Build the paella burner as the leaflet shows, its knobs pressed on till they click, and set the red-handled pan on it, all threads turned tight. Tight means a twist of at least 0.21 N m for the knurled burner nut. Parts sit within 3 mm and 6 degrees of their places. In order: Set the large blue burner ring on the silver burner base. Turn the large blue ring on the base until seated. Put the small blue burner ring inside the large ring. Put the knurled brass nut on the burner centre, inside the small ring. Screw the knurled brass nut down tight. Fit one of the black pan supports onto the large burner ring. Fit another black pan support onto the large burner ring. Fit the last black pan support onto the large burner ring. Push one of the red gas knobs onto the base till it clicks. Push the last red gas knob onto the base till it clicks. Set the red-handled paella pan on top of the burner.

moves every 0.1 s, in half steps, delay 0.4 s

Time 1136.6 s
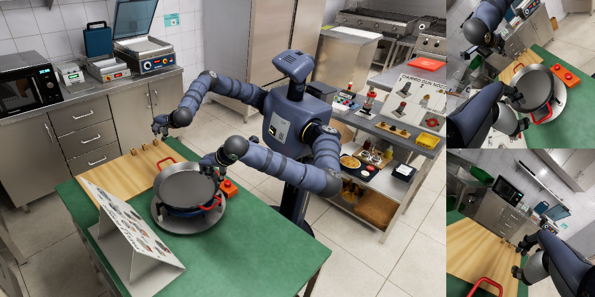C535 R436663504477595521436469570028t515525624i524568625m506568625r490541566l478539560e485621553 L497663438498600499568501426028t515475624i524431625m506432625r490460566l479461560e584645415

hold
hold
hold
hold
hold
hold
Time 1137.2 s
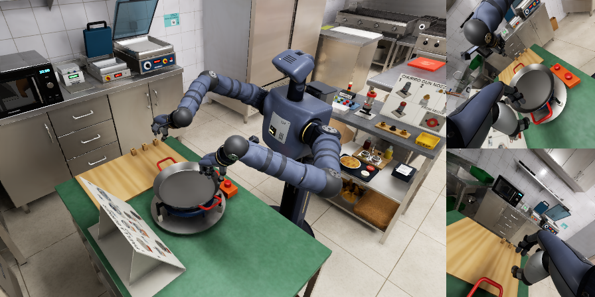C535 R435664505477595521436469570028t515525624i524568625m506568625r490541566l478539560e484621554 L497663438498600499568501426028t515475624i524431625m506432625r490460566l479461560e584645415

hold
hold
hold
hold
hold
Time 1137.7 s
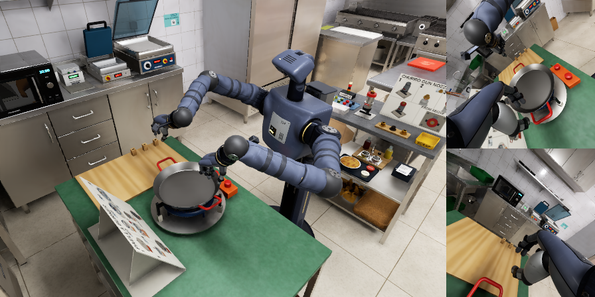C535 R435664505477595521436469570028t515525624i524568625m506568625r490541566l478539560e484621554 L497663438498600499568501426028t515475624i524431625m506432625r490460566l479461560e584645415

hold
hold
hold
hold
hold
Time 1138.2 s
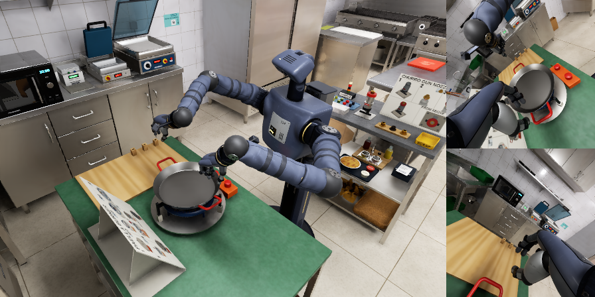C535 R435664505477595521436469570028t515525624i524568625m506568625r490541566l478539560e484621554 L497663438498600499568501426028t515475624i524431625m506432625r490460566l479461560e584645415

done
